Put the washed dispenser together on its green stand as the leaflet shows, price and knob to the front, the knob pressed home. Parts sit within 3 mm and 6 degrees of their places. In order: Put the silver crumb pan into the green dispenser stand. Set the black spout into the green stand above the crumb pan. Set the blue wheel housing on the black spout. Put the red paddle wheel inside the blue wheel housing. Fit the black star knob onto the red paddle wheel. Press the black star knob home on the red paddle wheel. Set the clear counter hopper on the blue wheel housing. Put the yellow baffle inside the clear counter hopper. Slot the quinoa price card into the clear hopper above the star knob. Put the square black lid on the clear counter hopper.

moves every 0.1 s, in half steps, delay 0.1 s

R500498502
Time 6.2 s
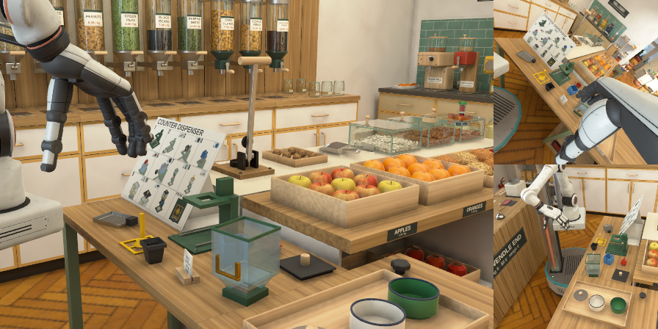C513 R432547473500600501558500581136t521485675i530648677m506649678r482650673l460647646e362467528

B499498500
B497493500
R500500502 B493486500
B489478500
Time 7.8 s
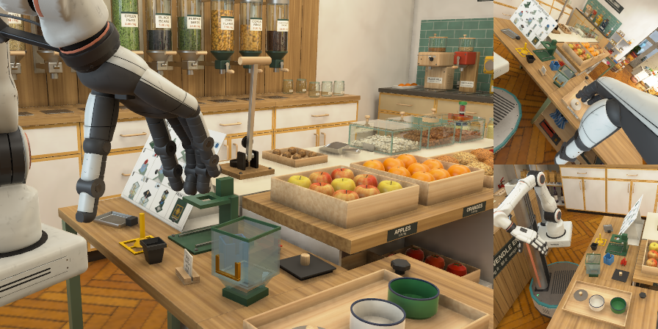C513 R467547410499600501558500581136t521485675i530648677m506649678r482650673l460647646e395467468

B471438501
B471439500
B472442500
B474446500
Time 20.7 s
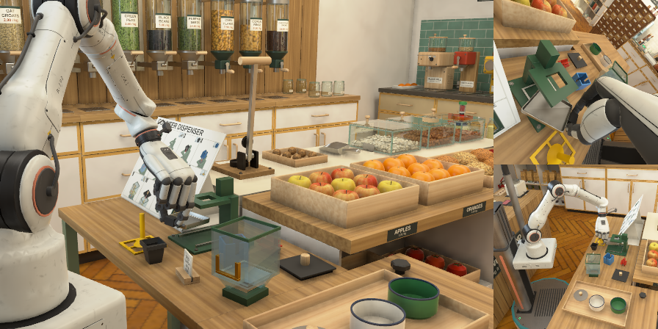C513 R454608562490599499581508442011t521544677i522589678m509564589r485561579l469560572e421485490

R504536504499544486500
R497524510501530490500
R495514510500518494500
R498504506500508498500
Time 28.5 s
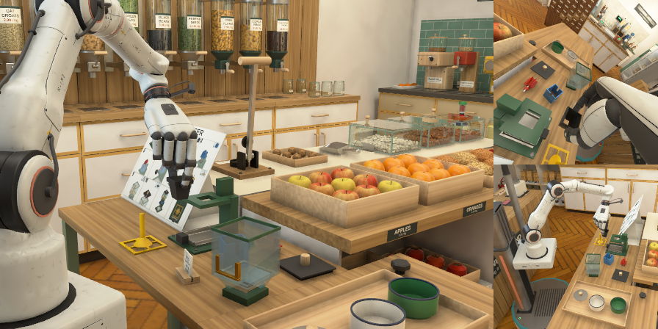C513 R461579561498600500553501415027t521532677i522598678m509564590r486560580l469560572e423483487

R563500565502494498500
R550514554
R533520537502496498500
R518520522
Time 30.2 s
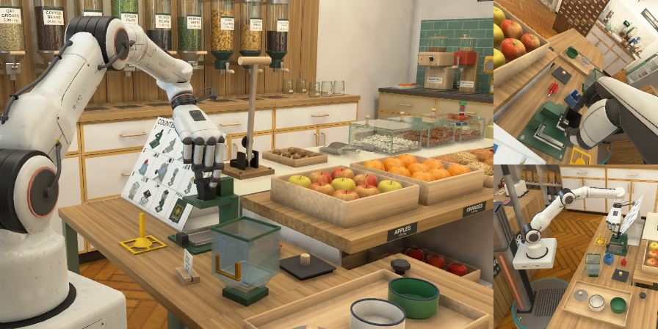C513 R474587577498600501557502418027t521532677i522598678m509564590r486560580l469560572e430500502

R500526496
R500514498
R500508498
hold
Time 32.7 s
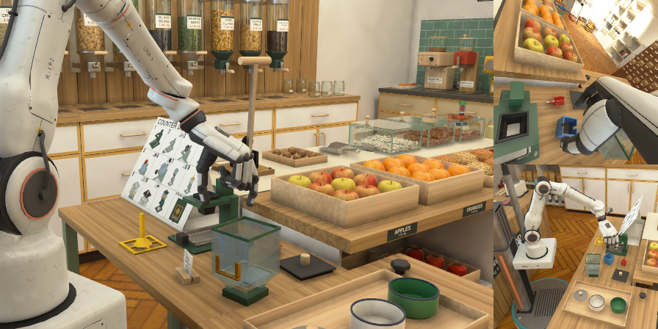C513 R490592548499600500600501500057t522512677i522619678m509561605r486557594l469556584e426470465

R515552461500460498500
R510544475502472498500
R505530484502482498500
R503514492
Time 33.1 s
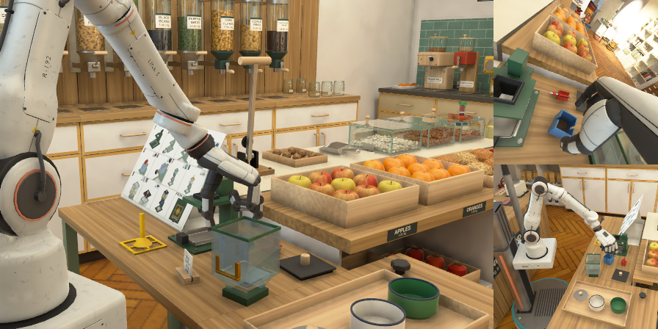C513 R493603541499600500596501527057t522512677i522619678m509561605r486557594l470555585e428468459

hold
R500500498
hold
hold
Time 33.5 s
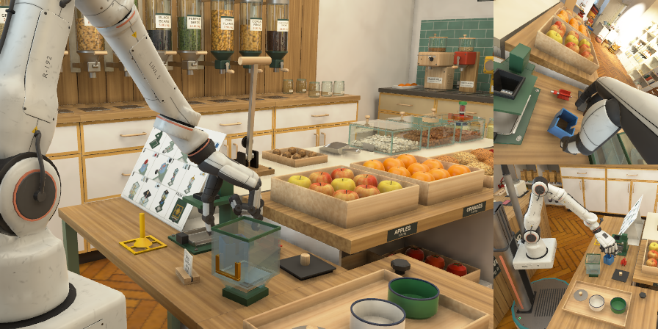C513 R493604540500600501596500529057t522512677i522619678m509561605r486557594l470555585e429469459

R500502498t500503500i500498500
R500508500t500505500i500496500
R498516500498500500500t500505500
R498522500t500505500i500496500
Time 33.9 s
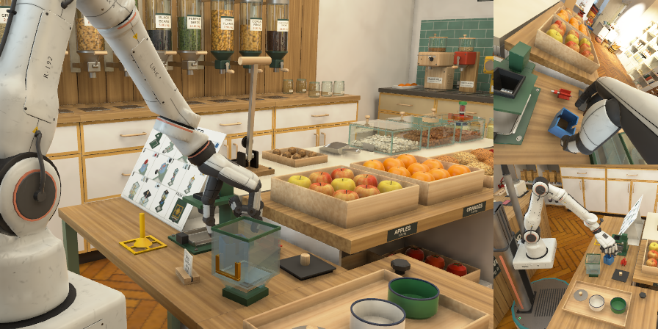C513 R493606540500600500596500529052t522516677i522617678m509561605r486557594l470555585e429469460

R500526500t500504500i500495500
R500528500t500504500i500495500
R500524500t500504500i500495500
R498518498t500504500i500495500
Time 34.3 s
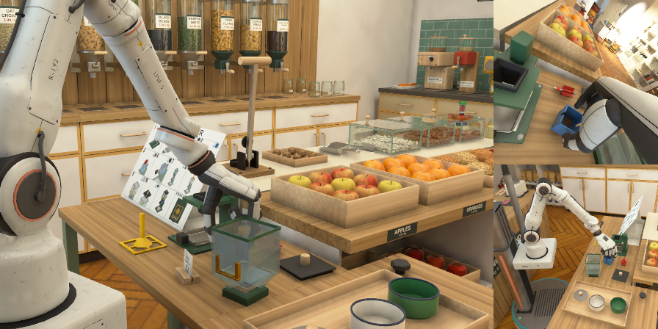C513 R493612541500600499596500529044t522521677i522611678m509561605r486557594l470555585e431471464

R498512498t500504500i500494500
R500508498t500504500i500494500
Rt500504500i500494500
R500500498t500505500i500494500
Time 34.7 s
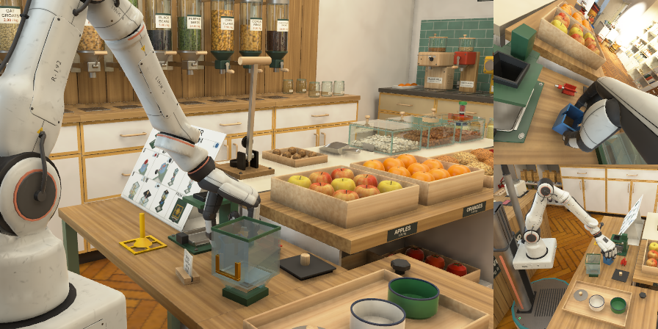C513 R493614541500600500596500529037t522525677i522605678m509561605r486557594l470555585e432472466

Rt500505499i500494499r500500499l500500499
Rt500515498i501486497m500500496r500500496l500501497
Rt502524495i503477494m500499495l501500496
Rt502525495i503476494m500500495r500500496l501501496
R500496498t502527495i503474494m500500495r500500496l501501496
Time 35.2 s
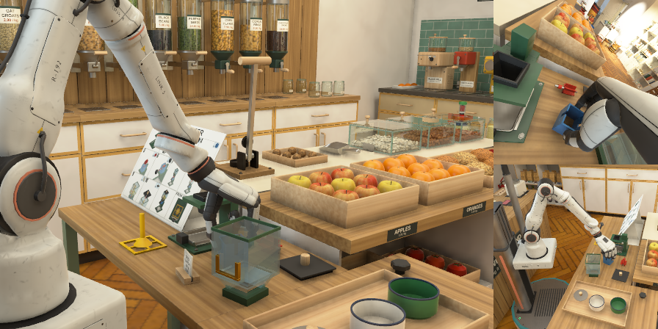C513 R493615541500600500596500529033t522527676i522602678m509561601r486557590l470556581e432472466

R500490498m500500495r500500496
R500482498500502500500m500500496r500501496l500501497
R500462500498508500500m500500496r500501496l500501497
R500442504498516500500m500500496r500501496l500501497
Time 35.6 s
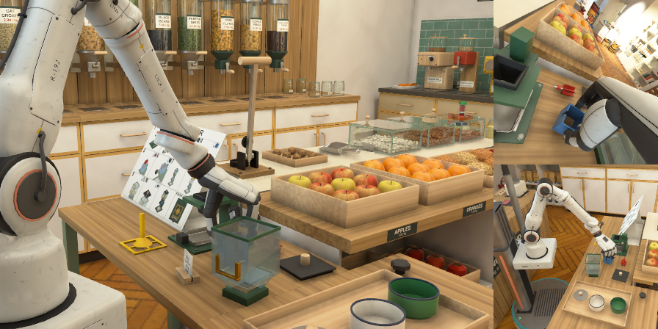C513 R493612540500600499596500527033t522527677i521602678m509561595r486557585l470557577e432472465

R495422512496526502500
R488410519494536501500m500501497r499501497l500501497
R481404533494544501500
R475408540492550501500m500502498r499502498l500501498
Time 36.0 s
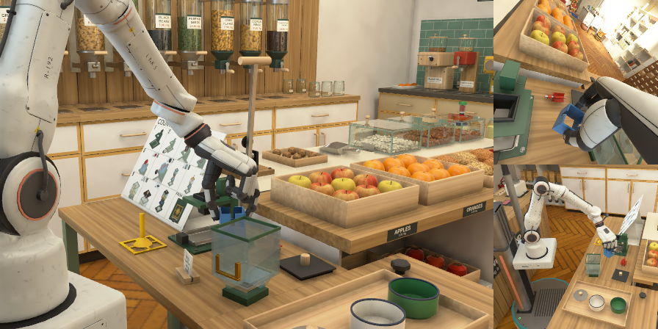C513 R492595544500600497600500505033t522527677i521602678m509562590r486558581l469559573e427469462

R468414551494554501500
R463424557496554502500
R461438563498556500500m500501500r500502499
R460454565498554498500
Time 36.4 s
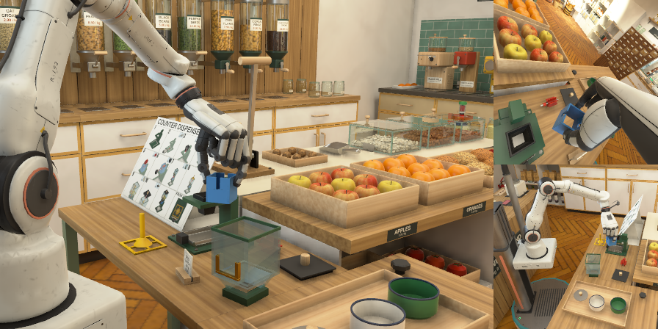C513 R485577555498600495594500466034t522527677i521602678m509563589r485560580l469560572e426473471

R460472567500554498500
R464492567504552498500
R471510560504546498500
R478522550504536498500
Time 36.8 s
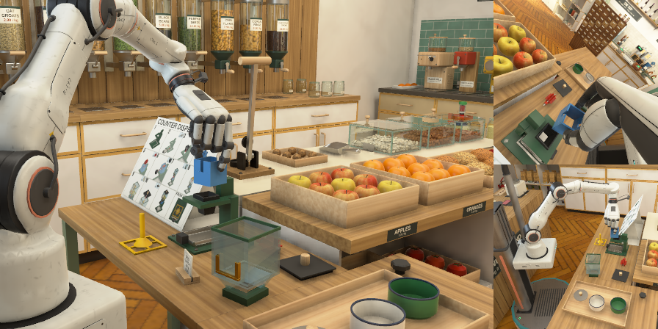C513 R477572570500600497573498432034t522527677i521602678m509564589r486561579l469560572e427486490

R485524535504524498500
R490520521504516500500
R497510510
hold
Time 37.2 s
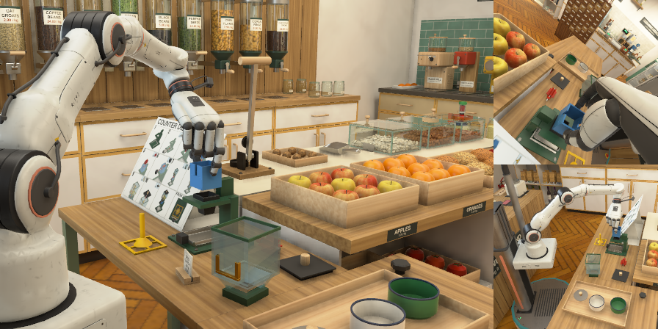C513 R474577577500600499560499420034t522527677i521602678m509564589r486561579l469560572e429498501

hold
hold
hold
R500500496
R500502496
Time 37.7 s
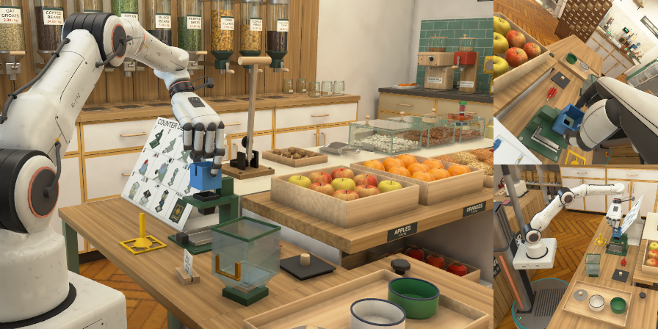C513 R474577578500600499560499420034t522527677i521602678m509564589r486561579l469560572e429499501

R500506498502500498500
R500510498
R500512496502502500500
R502514496
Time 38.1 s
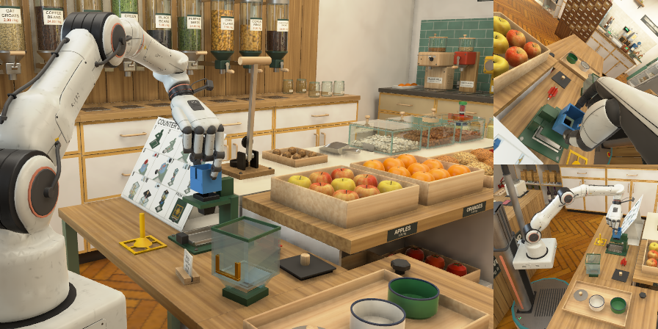C513 R474580578501600500560500420034t522527677i521602678m509564589r486561579l469560572e429498501

R502514496
R500514496
R500512498
R500512498
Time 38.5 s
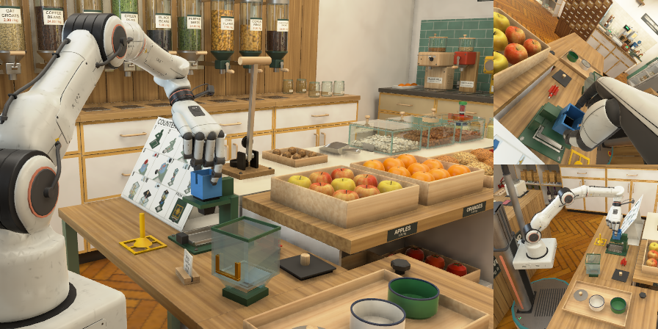C513 R475583577500600500559500420034t522527677i521602678m509564589r486561579l469560572e429499501

R500508498
R500504498
hold
hold
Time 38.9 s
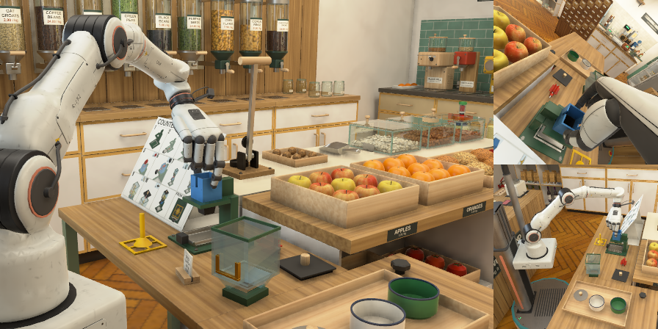C513 R475585578501600500559500420034t522527677i521602678m509564589r486561579l469560572e429500502

Rt501513498i502487498
R500498496t500501500i500499500
Rt500499500i500501500
Rt500499500i500501500
Rt500499500i500502500
R500496498t500498500i500502500
R500490498t500493500i500509500m500498506r500498505l501498505
R500482496t500495500i500507500m500499508l500498504
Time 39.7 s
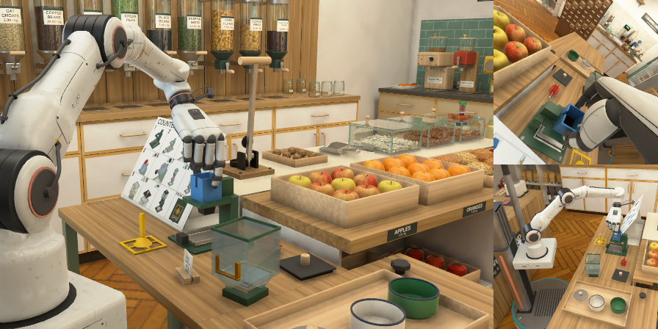C513 R474585577500600500559500420040t521524677i521606678m509564589r486561579l469559572e429499502

R502470496502504500500t500498500m500500508r500498509l501497508
R506460495504508500500t500501500m499500508r500498507l500499505
R515454491506518504500m499499507r500500505l500500504
R523456486507528507500m500499506r500500503l501500502
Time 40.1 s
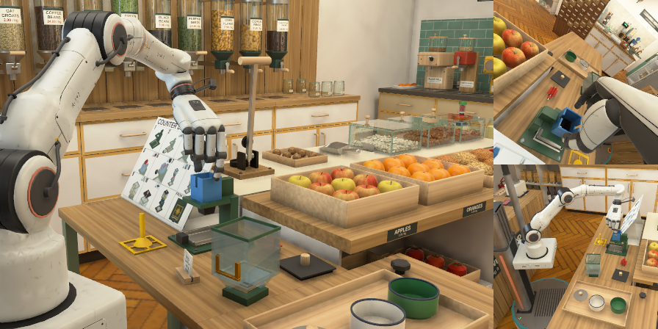C513 R475578577500600502556502417045t521520677i521612678m509563601r486558590l469556580e429498501

R536466483511540509500r500500503l501500502
R542480477515548509500l501500502
R550496474517552511500r500499502l500500502
R552508472515550513500
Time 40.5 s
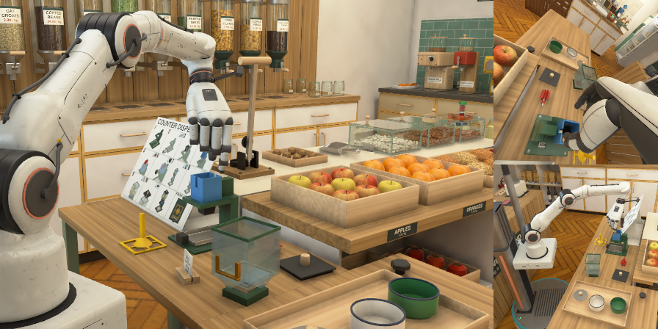C513 R483572574496599513527513405045t521521677i521612678m509562605r486558593l470556583e436499499

R554520472513552513500l501499501
R554530472513554513500l501499501
R552540472511552513500
R552546474509552513500
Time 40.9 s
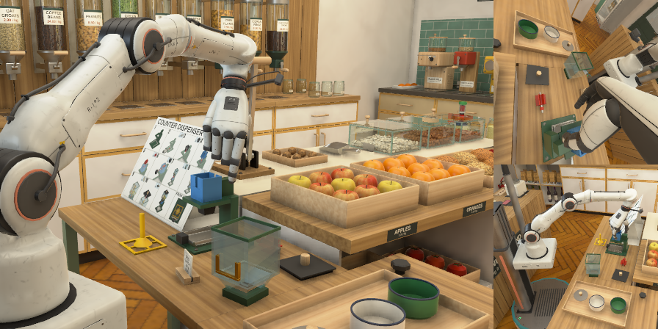C513 R494577570495597524486523404045t521521677i521612678m509562605r486557594l470555585e447501496

R550556478505554510500
R546566480503554510500
R539578485501554508500
R533584489501552506500
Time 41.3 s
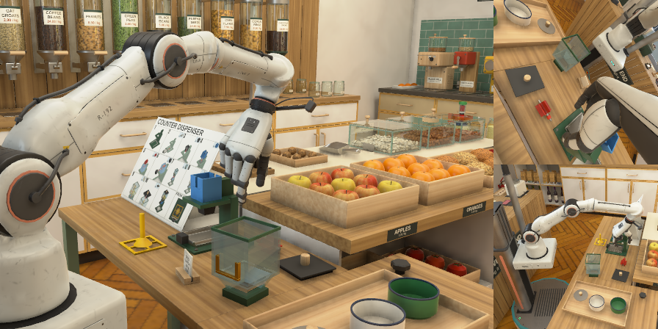C513 R505591566498596528446523419045t521521677i521612678m509562605r486557594l470555585e458507494

R523582494500544502500
R514574495500536500500
R506554500502524500500
R502536500502514500500
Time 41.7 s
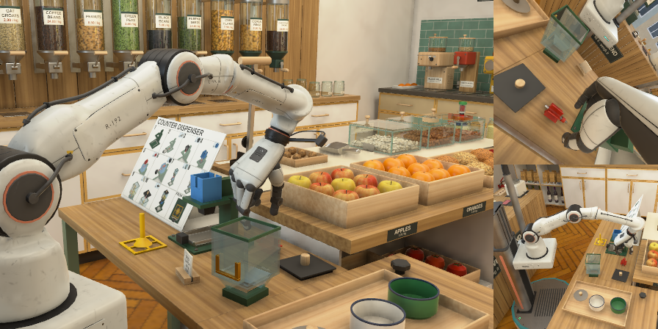C513 R510608565505596526423520439045t521521677i521612678m509562605r486557594l470555585e465515494

R500516500
hold
R498498500500500500500
hold
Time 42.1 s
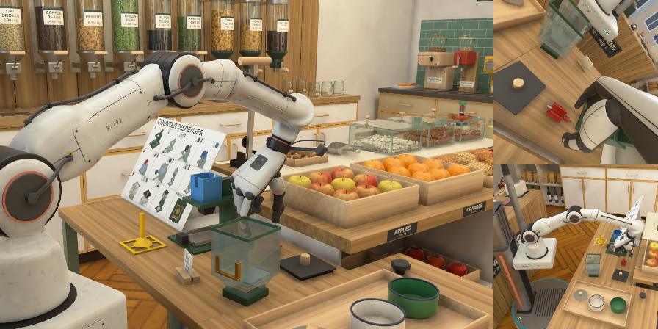C513 R510611565506596526421521443045t521521677i521612678m509562605r486557594l470555585e466516494

hold
R498500498t500503500i500497500
R498504498t500506500i500494500
R496508500500498500500i500494500
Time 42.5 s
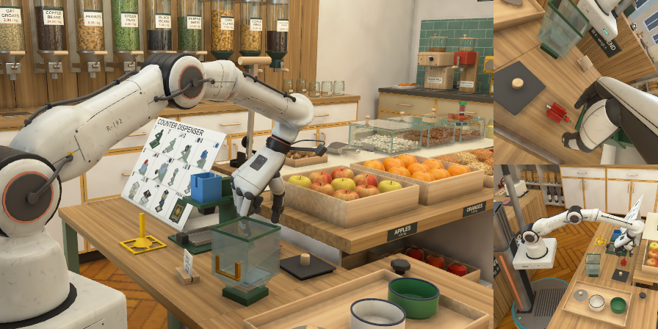C513 R510612565506596526421520443042t521522677i521610678m509562605r486557594l470555585e466516494

R494512501t500505500i500494500
R494514501502498500500t500505500i500493500
R494516500502498500500t500505500i500493500
R496516498t500505500i500493500
